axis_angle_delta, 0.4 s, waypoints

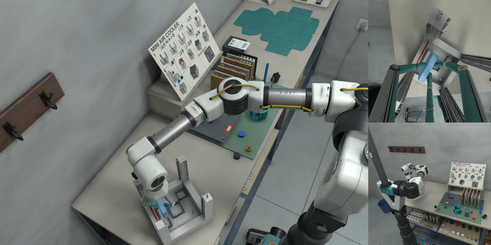R 539 204 155, 10 -10 -99, -52 -85 3, 26, tips 0 -18 200, 17 10 200, -17 10 201. Base. Camera 160 542 1217, 36 -52 -78, -87 -49 -7

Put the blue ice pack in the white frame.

position: 0.1 0.0 -7.5; rotation: 0.33 -0.92 -0.22 0.2; gripper: 1.1; thumb: 0.0 0.8 -0.2; index: -0.3 -0.6 -0.1; middle: 0.2 -0.5 -0.1
base: 0.0 0.0 0.0
